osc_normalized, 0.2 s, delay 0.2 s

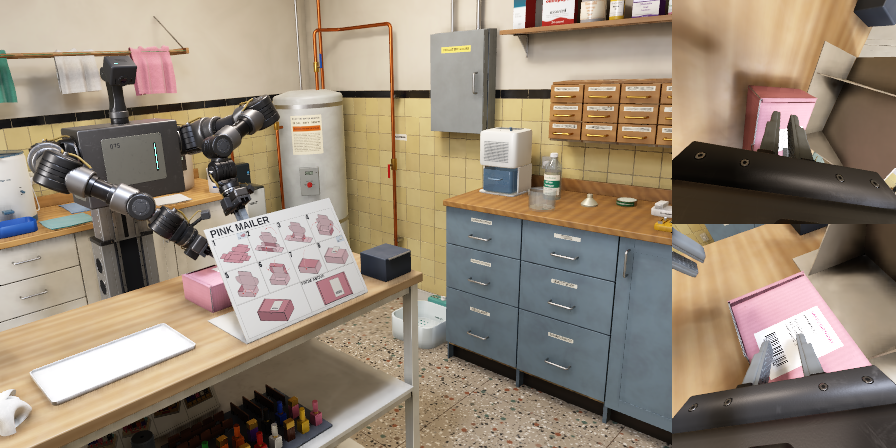R 649 12 101, 24 69 -69, 97 -25 9, 34. L 589 141 160, 54 1 -84, 84 1 54, 12. Base. Camera 2039 -772 643, -72 64 -28, 68 74 -5

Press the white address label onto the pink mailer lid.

[0.001, 0.001, -0.018, 0.000, 0.000, 0.000, 0.38, 0.000, 0.003, 0.001, 0.000, 0.000, 0.000, 0.78, 0.000, 0.000, 0.000]
